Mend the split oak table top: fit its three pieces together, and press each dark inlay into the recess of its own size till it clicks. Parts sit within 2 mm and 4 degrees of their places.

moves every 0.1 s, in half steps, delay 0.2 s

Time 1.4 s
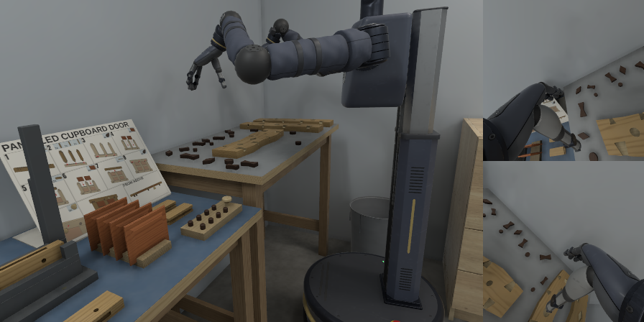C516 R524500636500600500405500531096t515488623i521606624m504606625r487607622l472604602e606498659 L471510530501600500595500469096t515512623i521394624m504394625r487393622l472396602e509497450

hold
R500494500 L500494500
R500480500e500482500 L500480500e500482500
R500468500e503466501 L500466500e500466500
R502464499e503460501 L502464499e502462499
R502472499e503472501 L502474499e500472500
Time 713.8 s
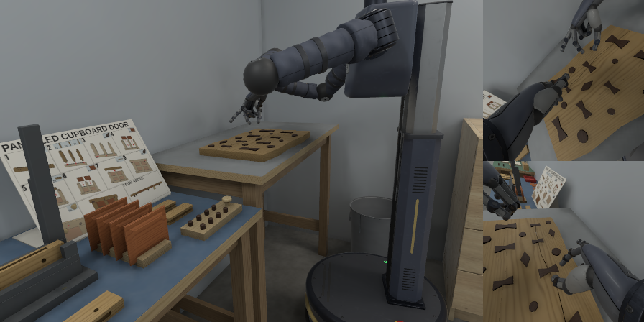C516 R513555597513592463404503473065t525533624i521573625m504654602r491540566l479539560e604529642 L517543541513599490578484440000t565404579i523425603m505422608r487428603l469436589e514504452

R474498479516530492500 L446498418502490503500
R474498479516530492500 L448496417501488504500
R473498477515530490500 L450498416502488506500
R473496477514530488500 L451500415503490505500
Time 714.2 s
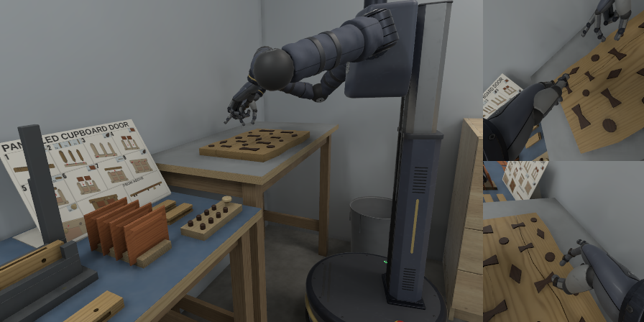C516 R506554592510596473401510497065t525533624i521573625m504654602r491540566l479539560e596529638 L505542523510599494584488447000t565404579i523425603m505422608r487428603l469436589e521501432

R474496479514530488500 L453500414503490505500
R474498479514530488500 L453500414502488506500
R475498480513528487500 L453500414501488504500
R475498480512528485500 L453500414502490503500
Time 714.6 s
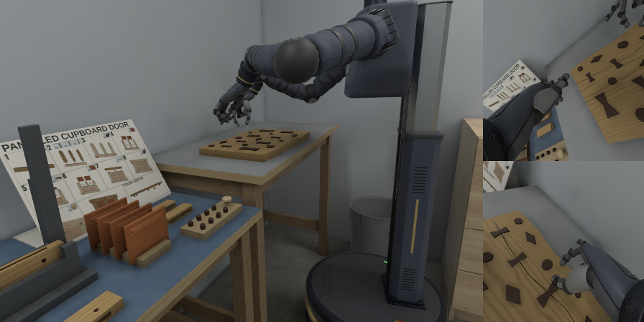C516 R501554588513597481404517521065t525533624i521573625m504654602r491540566l479539560e584529631 L494541504507600497589493454000t565404579i523425603m505422608r487428603l469436589e532497416

R474498481510528486500 L453500414503490505500
R480500484508524490500 L453500414502488506500
R486500490504516492500 L455500417502488506500
R495500496504508495500 L464498435501492504500
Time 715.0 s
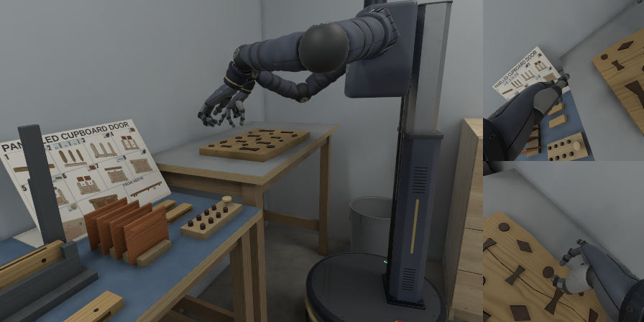C516 R495553584520597486413524543065t525533624i521573625m504654602r491540566l479539560e572526622 L483541485503600499592496462000t565404579i523425603m505422608r487428603l469436589e543492405

R500498500502502499500 L477500458499494503500
R500500500 L489500479
hold
hold
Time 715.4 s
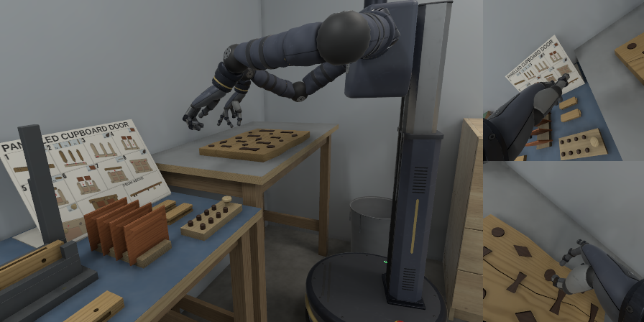C516 R493553582522597487418526551065t525533624i521573625m504654602r491540566l479539560e568525618 L475541470500600500595500468000t565404579i523425603m505422608r487428603l469436589e549489400

hold
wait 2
R503498498
R505498497
R503498498
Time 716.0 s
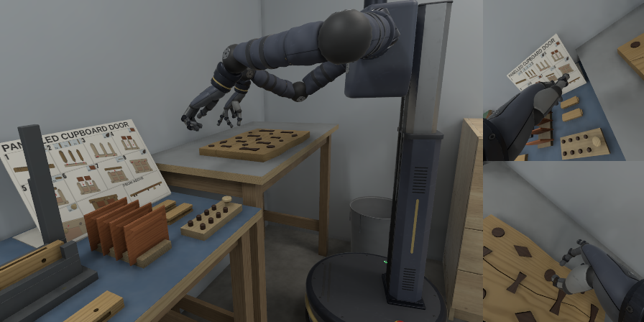C516 R493553582522597487418526550065t525533624i521573625m504654602r491540566l479539560e568525618 L474541470500600500595500469000t565404579i523425603m505422608r487428603l469436589e549489400

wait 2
Rt500499500i500501500
Rt498492502i500508502m500495505
Rt495477503i501517502m501482514
Rt492464500i502525500m502470519
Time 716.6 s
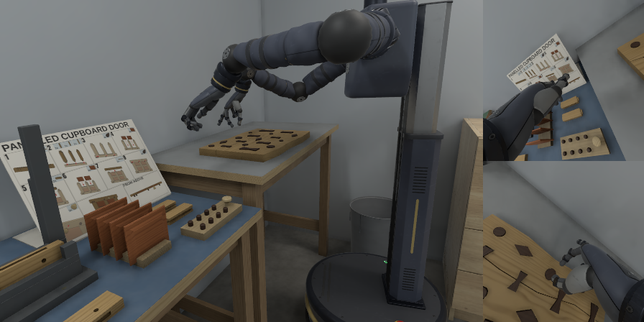C516 R494553582522597487418526550065t525533624i521574625m504654602r491540566l479539560e568525618 L474541470500600500595500469000t565404579i523425603m505422608r487428603l469436589e549489400

Rt493464497i502523498m502462517
Rt495476496m501472509
Rm500484503
Ri500502499
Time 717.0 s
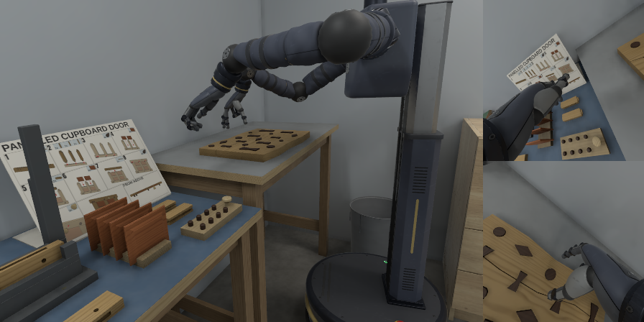C516 R494553582522597487418526550096t517499626i523600626m506622622r491540566l479539560e568525618 L474541470500600500595500469000t565404579i523425603m505422608r487428603l469436589e549489400

hold
R500508500
R500524500
R503540501
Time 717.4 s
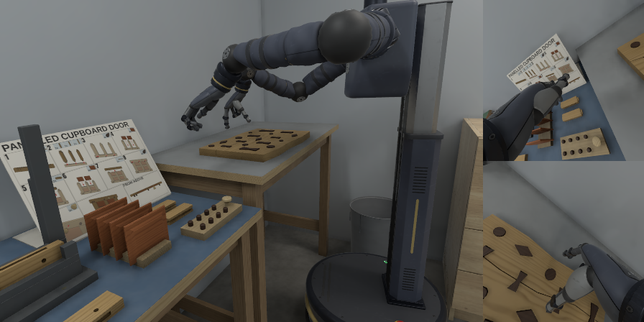C516 R494553582522597487418526550096t515487623i523602625m506606625r491540566l479539560e568525618 L474541470500600500595500469000t565404579i523425603m505422608r487428603l469436589e549489400

R503544501
R503542501
R502536499
R503528498
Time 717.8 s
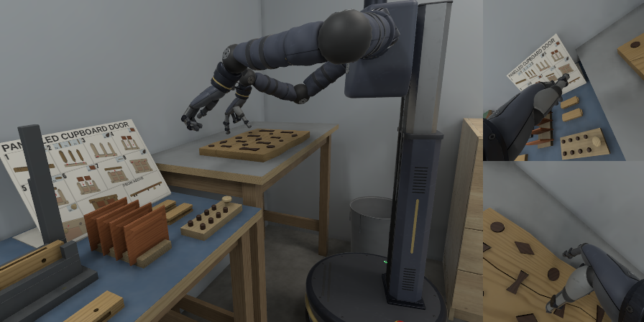C516 R494560582522597487418526550096t515487623i523602626m506606625r491540566l479539560e570528618 L474541470500600500595500469000t565404579i523425603m505422608r487428603l469436589e549489400

R505516497
R505508497
R505504497
R505500497
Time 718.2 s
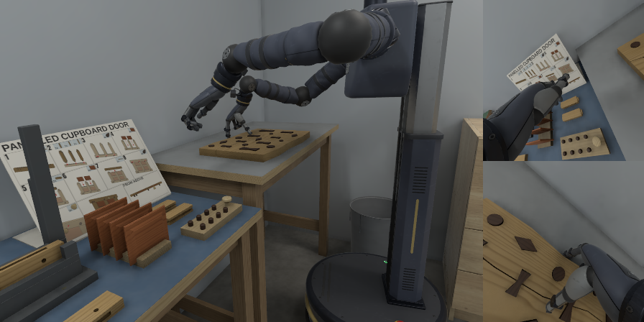C516 R495566581522597487418526550096t515487623i523602626m506606625r491540566l479539560e572531617 L474541470500600500595500469000t565404579i523425603m505422608r487428603l469436589e549489400

R507500496i501504498
R507500496i501504498
R507500496i501504499
R507500496
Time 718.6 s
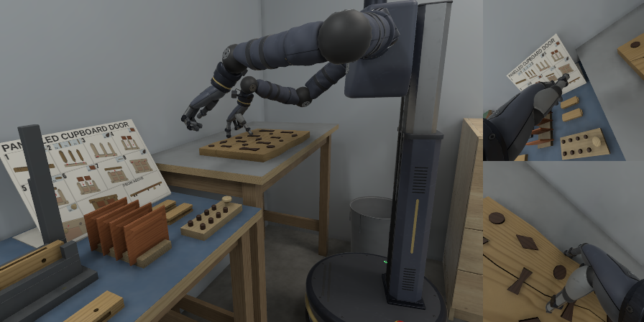C516 R496567581522597487418526550096t515487623i523604625m506606625r491540566l479539560e573531617 L474541470500600499595500469000t565404579i523425603m505422608r487428603l469436589e549489400

R505500497e500496507
R506500498 Le501492497
Ri500499501
R505500497i500498501m500496501
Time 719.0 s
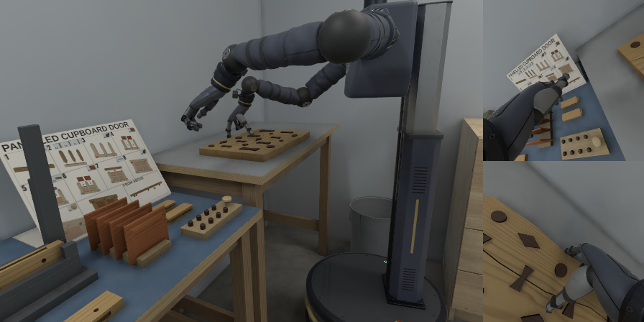C516 R497567580522597487418526550096t515487623i524608623m506609625r491540566l479539560e573531618 L474541470500600500595500469000t565404579i523425603m505422608r487428603l469436589e549489400

Ri500497501
Ri500497501m500495501
R503500498
Ri500497501m500495501
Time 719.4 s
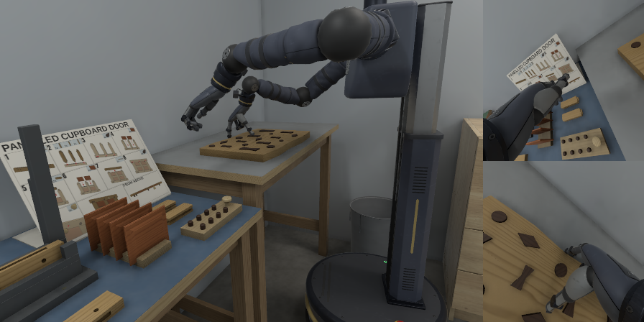C516 R497567580522597487417526550096t515487623i524608623m506609625r491540566l479539560e573531618 L474541470500600499595500469000t565404579i523425603m505422608r487428603l469436589e549488400

Ri500496501m500494501
hold
R502500499
R497500502i499497501m501494501
R493500504
R492498505
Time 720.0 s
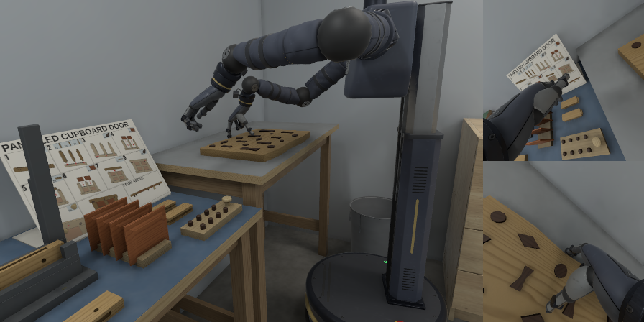C516 R497567580522597487418526550096t515487623i524606624m506607625r491540566l479539560e573531618 L474541470500600499595500469000t565404579i523425603m505422608r487428603l469436589e549488400

R490494507i500501500
R488486508i500502500m499500500
R490478507m499503500
R495466503m499504499
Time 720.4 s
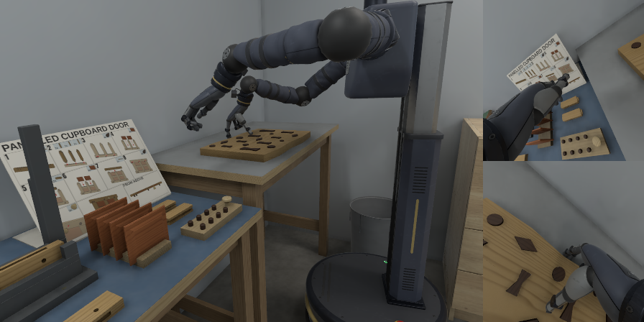C516 R495566581522597487418526550096t515487623i523605624m507602626r491540566l479539560e572530618 L474541470500600500595500469000t565404579i523425603m505422608r487428603l469436589e549488400

R499454503
R502446503
R513446513501498502500
R532452539502496503500
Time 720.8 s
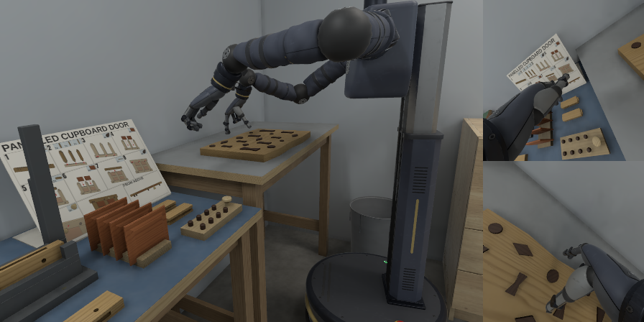C516 R494557582522597487418526550096t515487623i523605625m506606625r491540566l479539560e570528618 L474541470500600500595500469000t565404579i523425603m505422608r487428603l469436589e549488400

R548464562503494505500
R557480575504492507500
R560490578504490507500e577494569
R559492579503492508500e584488569
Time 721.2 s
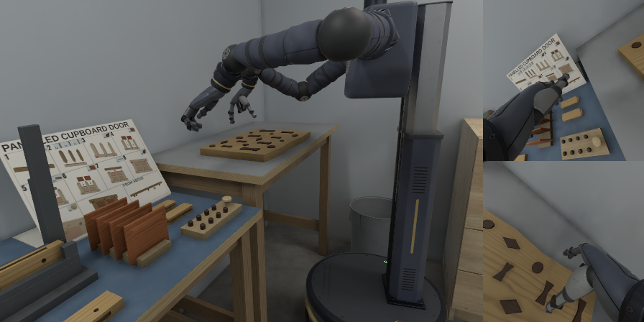C516 R502548592519598489415522548096t515487623i523605625m506606625r491540566l479539560e574525626 L474541470500600500595500469000t565404579i523425603m505422608r487428603l469436589e549488400

R558492577503492508500
R559494579504490507500
R559494579504492507500
R560492578503492508500
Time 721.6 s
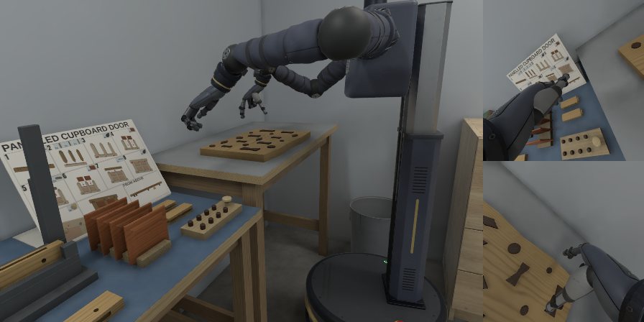C516 R515547609513599493411515542096t515487623i523605625m506606625r491540566l479539560e592523641 L474541470500600500595500469000t565404579i523425603m505422608r487428603l469436589e549488400

R560492578504492509500
R559494579504492509500
R559494579503492508500
R559492579503492508500
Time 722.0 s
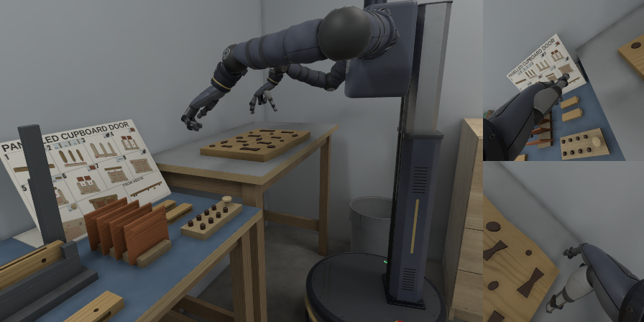C516 R528545627507600497407507537096t515487623i523605625m506606625r491540566l479539560e615517652 L474541470500600500595500469000t565404579i523425603m505422608r487428603l469436589e549488400

R554492572503492508500
R541494555502494506500
R525496534501496504500
R510498515501498502500
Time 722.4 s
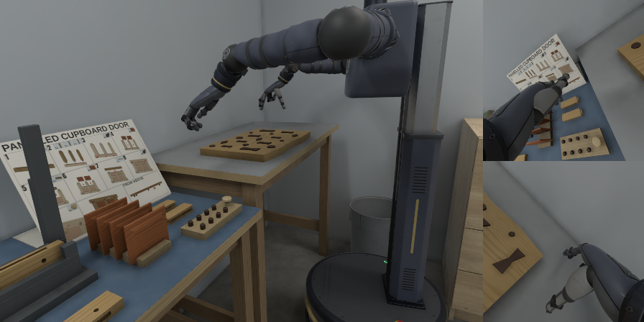C516 R540544643501600500405501531096t515487623i523605625m506606625r491540566l479539560e638498658 L475541470500600500595500469000t565404579i523425603m505422608r487428603l469436589e549488400

hold
hold
R501500502
hold
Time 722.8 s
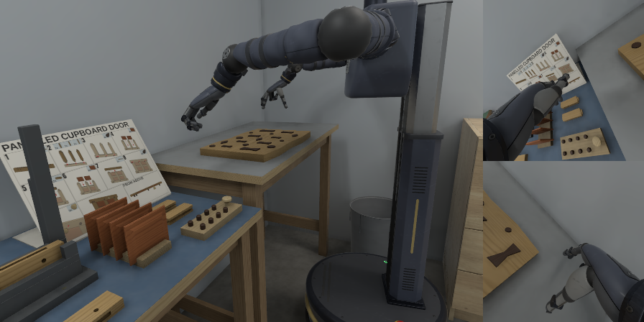C516 R541543646500600500405500530096t515487623i523605625m506606625r491540566l479539560e643488658 L474541470500600500595500469000t565404579i523425603m505422608r487428603l469436589e549488400

L500500500t501501501i500500501
Lt510516511i500495510m500497503r500499501
Lt509546530i499484520m499490510r500494508l501497505
Lt485575541i499475519m499482513r500481516l502485515
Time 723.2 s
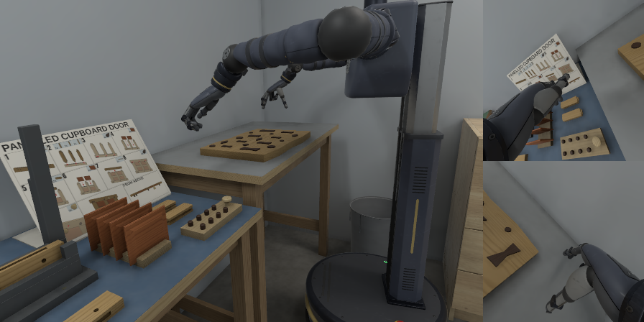C516 R542543646500600500405500530096t515487623i523605625m506606625r491540566l479539560e643487658 L474541470500600500595500469000t566405580i523425604m505422609r487428603l469436589e549488400

Lt444589532i499477509m499477512r500471515l503469515
Lt449563515m500485506r500475508l502467506
Lt463534499m500490502l502480499
Lr500495500
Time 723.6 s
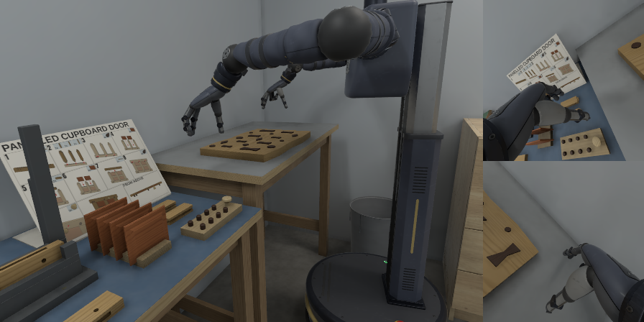C516 R542543646500600500405500530096t515487623i523605625m506606625r491540566l479539560e643487658 L474541470500600499595500469079t539492626i522396625m504399624r487402621l471410606e549488400

Lt493505498l500497498
hold
hold
Ll500499500
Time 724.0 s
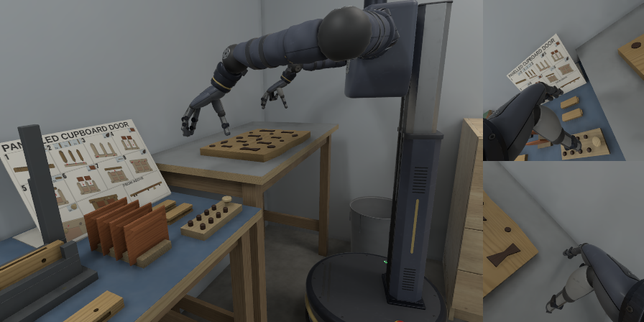C516 R542543646500600500405500530096t515487623i523605625m506606625r491540566l479539560e643487658 L474541470500600499595500469096t516512623i521394624m504393625r487394621l472397603e549488400

hold
hold
hold
hold
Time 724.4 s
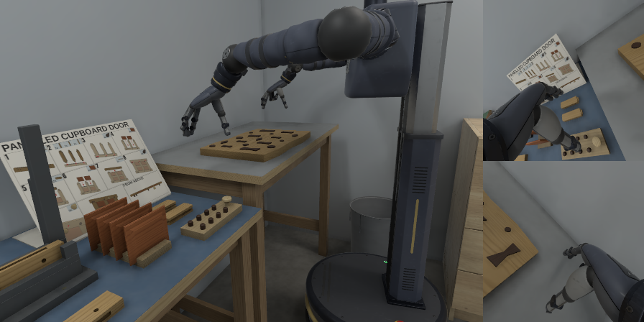C516 R542543646500600500405500530096t515487623i523605625m506606625r491540566l479539560e643487658 L474541470500600499595500469096t515513622i521394624m504393625r487394621l471395602e549488400

hold
hold
hold
hold
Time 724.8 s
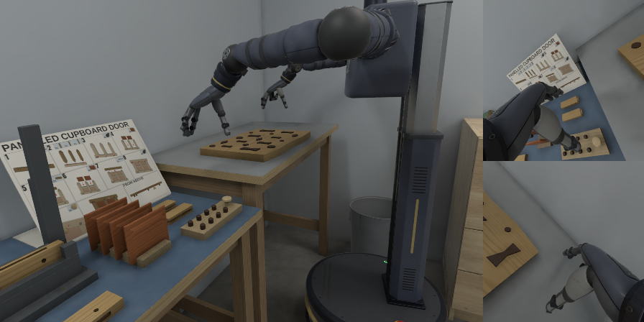C516 R542543646500600500405500530096t515487623i523605625m506606625r491540566l479539560e643487658 L474541470500600499595500469096t515513622i521394624m504393625r487394621l472396602e549488400

hold
hold
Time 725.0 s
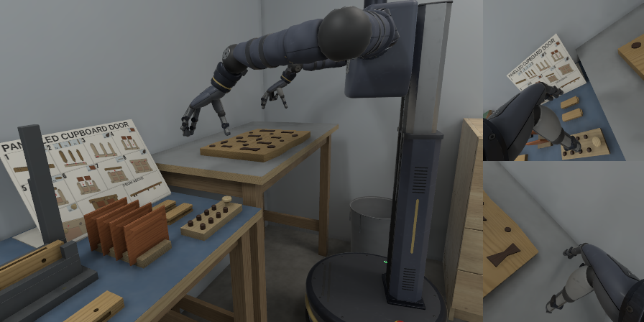C516 R542543646500600500405500530096t515487623i523605625m506606625r491540566l479539560e643487658 L474541470500600499595500469096t515513622i521394624m504393625r487394621l472396602e549488400

hold
hold
hold
hold
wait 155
done
